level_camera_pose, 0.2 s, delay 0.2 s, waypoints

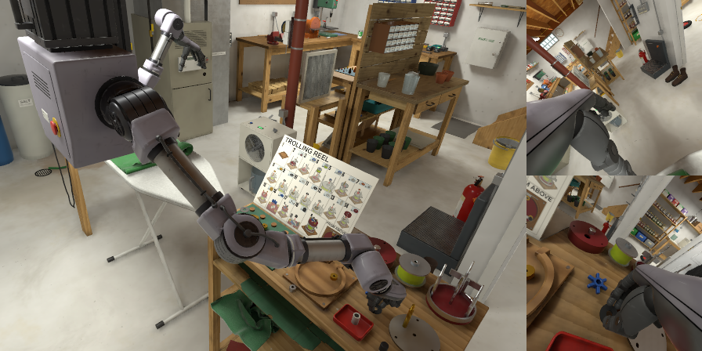R 373 775 647, 0 100 1, 83 0 55, 18, tips 14 29 125, 22 60 126, 5 64 126, -12 42 56, -28 39 51. L -287 390 1565, 0 100 0, -73 0 -68, 96, tips 15 12 123, 26 -105 124, 5 -106 125, -16 -106 122, -40 -102 103. Base. Camera 805, 4 51 86, 100 -7 0
R593694412500600501583500555018t500500500i500500500m500500500r500500500l500500500 L428597641500600500427500432096t500500500i500500500m500500500r500500500l500500500 B500500500

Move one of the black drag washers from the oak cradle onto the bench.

R593699412499600503583499555003t502514496i500494498m500492497r500501500l500501500
